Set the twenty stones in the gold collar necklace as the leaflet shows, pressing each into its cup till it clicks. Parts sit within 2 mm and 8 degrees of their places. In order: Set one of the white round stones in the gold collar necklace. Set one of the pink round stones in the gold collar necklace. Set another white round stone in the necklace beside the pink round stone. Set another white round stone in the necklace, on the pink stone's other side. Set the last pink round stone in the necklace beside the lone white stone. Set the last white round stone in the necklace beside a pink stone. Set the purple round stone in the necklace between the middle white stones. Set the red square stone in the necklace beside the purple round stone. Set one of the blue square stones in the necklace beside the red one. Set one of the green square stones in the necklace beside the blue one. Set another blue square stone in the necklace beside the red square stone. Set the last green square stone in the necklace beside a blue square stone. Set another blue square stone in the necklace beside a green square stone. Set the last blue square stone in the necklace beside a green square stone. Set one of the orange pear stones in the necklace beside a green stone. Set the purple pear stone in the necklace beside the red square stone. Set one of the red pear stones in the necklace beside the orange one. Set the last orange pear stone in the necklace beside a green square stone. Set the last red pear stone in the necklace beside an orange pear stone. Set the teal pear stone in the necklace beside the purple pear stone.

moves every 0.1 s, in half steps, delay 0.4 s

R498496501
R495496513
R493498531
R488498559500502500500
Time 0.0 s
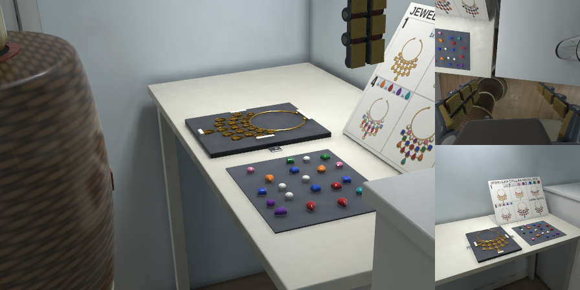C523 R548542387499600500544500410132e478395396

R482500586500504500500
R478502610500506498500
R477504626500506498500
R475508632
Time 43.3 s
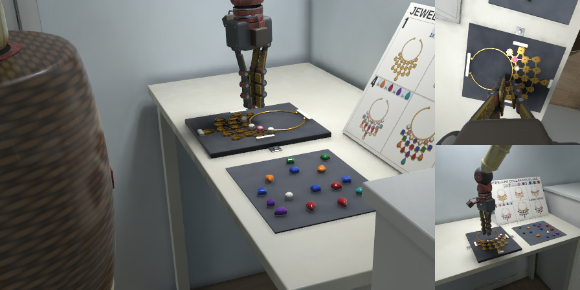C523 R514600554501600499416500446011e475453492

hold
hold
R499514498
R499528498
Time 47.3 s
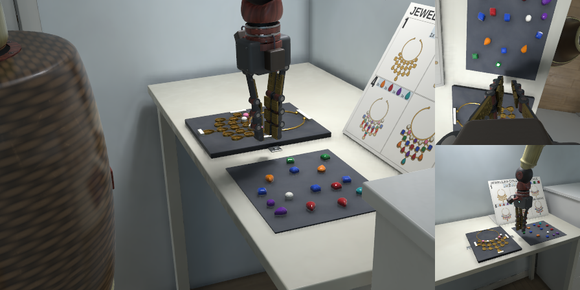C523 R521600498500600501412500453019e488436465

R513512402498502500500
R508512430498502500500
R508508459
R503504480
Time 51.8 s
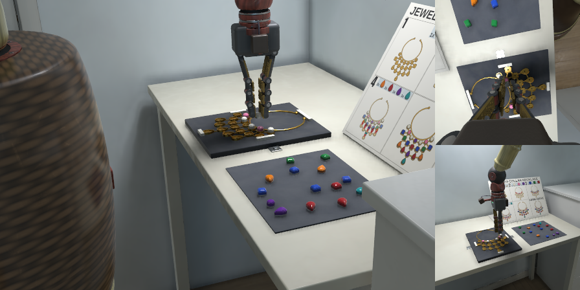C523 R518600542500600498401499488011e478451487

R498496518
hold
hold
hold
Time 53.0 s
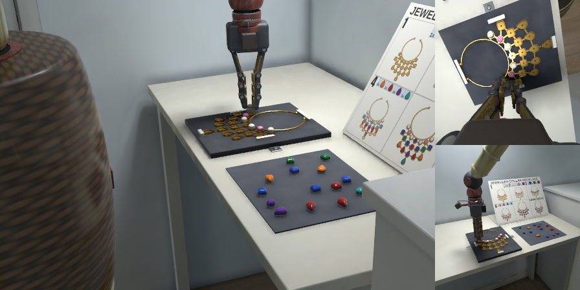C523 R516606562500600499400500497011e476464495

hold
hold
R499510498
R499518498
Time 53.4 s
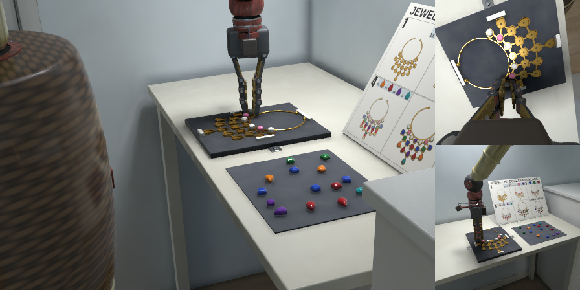C523 R516608562500600499400500497011e476465495

R499520498
hold
hold
R499508498
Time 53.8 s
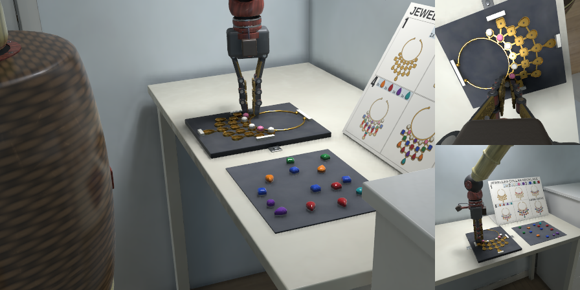C523 R516608562500600499400500497011e477466495

R499500498500500500510
R499498498500500498508
hold
hold
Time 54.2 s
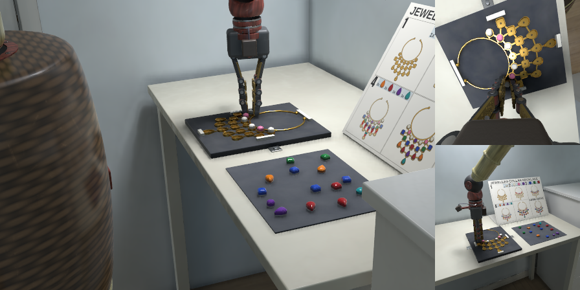C523 R516608562500600499400500497011e477467496

R499496496502500500500
hold
R499492494
R499480496
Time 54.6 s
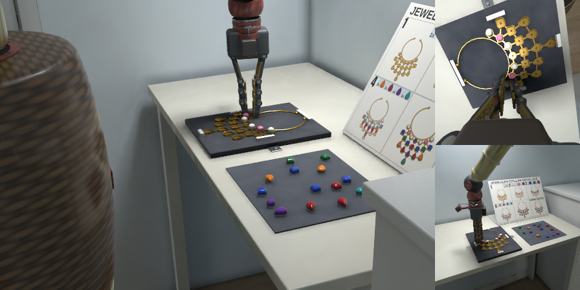C523 R516609562500600499400500497017e476466495

R499468494500498500500
R498464481500490500500
R499468461500480500500
R500474430500464500500
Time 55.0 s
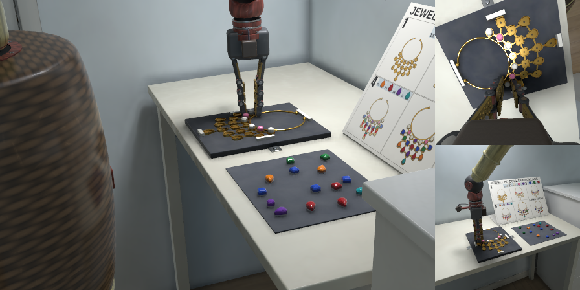C523 R516607562500600500400500497019e476465495

R503480408500452500500
R502488387500440500500
R502494377498434500500
R501496373498432500500
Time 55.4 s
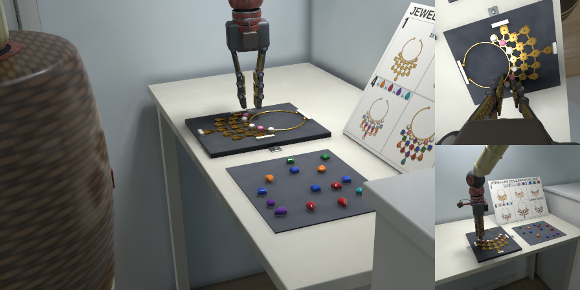C523 R516602557500600500401500487019e477455491

R500496375498432500500
R501498373498430500500
R501498373498430500500
R503498373498432500500
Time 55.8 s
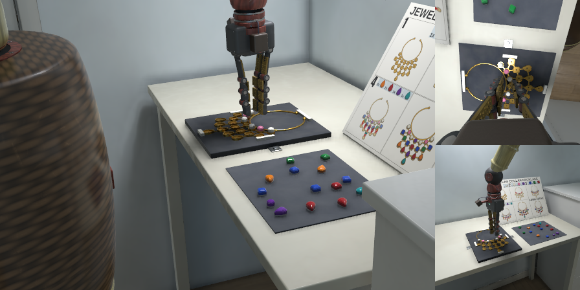C523 R516600534501600501415501447019e480444481

R503498373498432500500
R503498371496430499500
R501500371496430499500
R501502373498430500500
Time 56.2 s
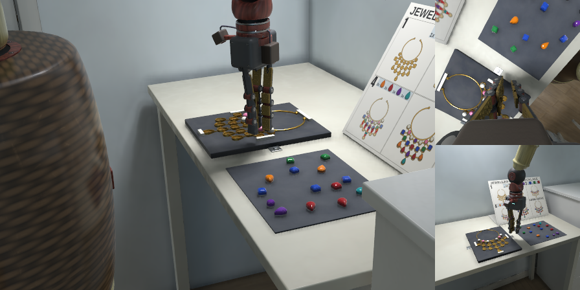C523 R517600508501600501450501413019e484436469

R502506375498432500500
R502510387498440500500
R501512406498448500500
R501512434498462500500
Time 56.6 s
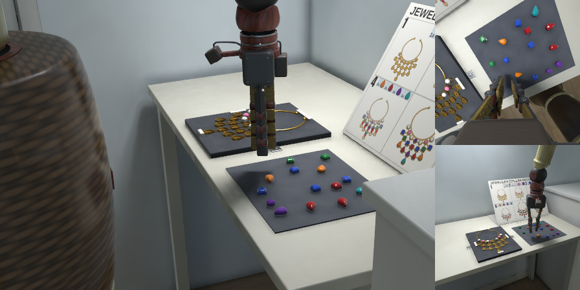C523 R517601479500600501503501400019e489432456

R501508459498476500500
R499504479
R500500492498496500500
hold
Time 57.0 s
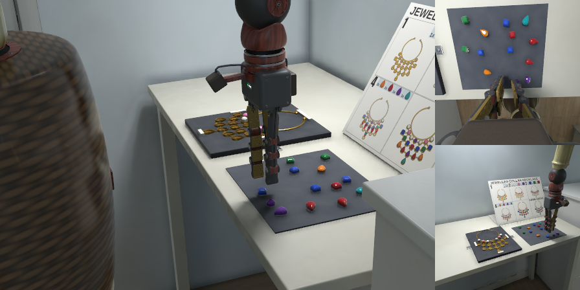C523 R518603460500600501539501408019e495432445

hold
R500508500
R500518500
R500524500
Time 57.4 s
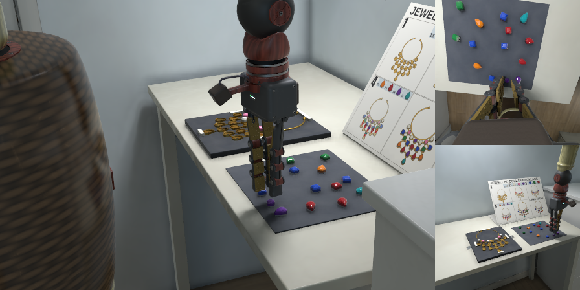C523 R518604457500600500544500410019e495433444

R500520500
R499514498
R499506498
R499502498
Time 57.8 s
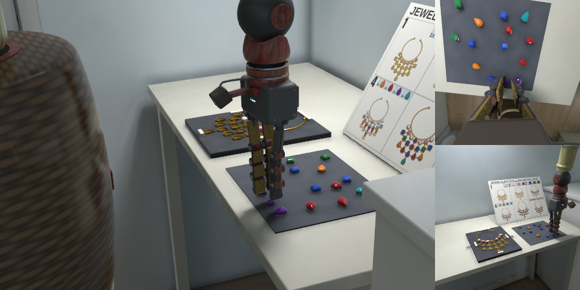C523 R518607458500600500544500410019e497436446

hold
Re517500506
R500496498500500500481
hold
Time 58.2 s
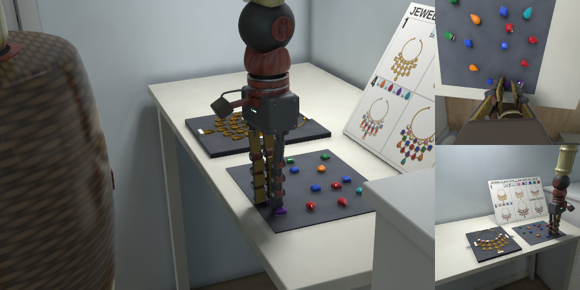C523 R518610458500600500544500410019e498438446

hold
hold
hold
hold
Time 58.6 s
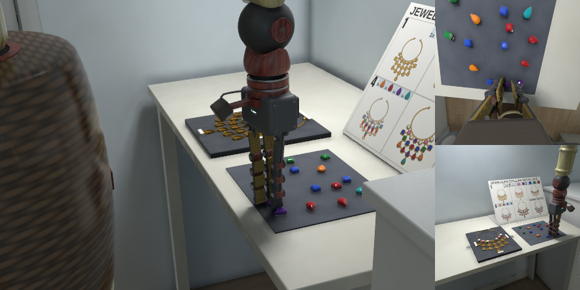C523 R518610458500600500544500410019e499438447

hold
hold
hold
hold
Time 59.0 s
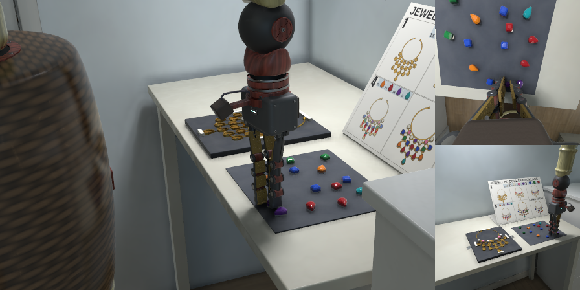C523 R518610458500600500544500410012e499438447

R499480498
R498464500
R498456518500492500500
R495460540500480500500
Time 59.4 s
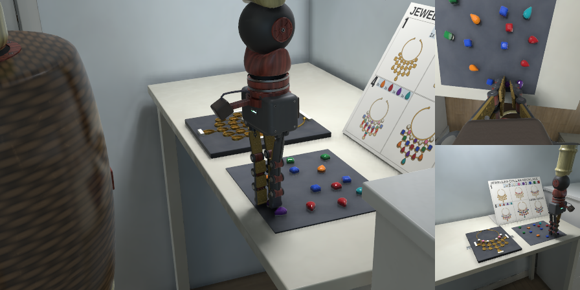C523 R518610458500600500544500410011e499438447

R494466570500466500500
R492476597500454500500
R492486621500444500500
R489492633502438500500
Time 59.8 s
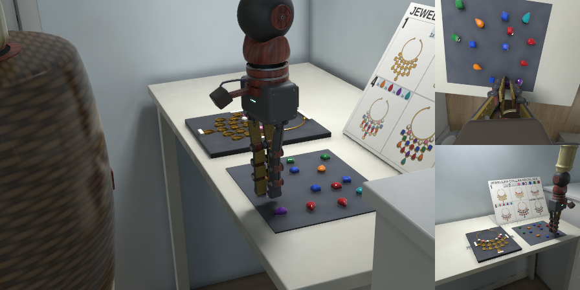C523 R518604460500600500547500412011e495432448

R489494637502436500500
R489494635501436502500
R491494635502436500500
R491496635504434501500
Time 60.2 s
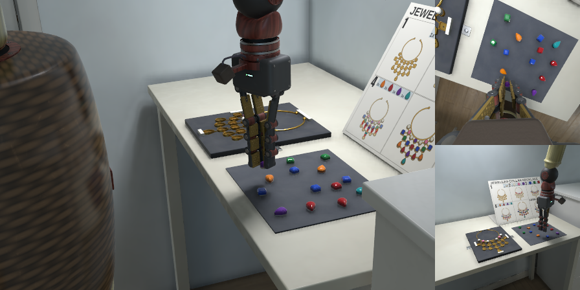C523 R517600482501600499574499433011e488432461

R489496637502434500500
R489496635502436500500
R490496621502444500500
R493498599504454501500
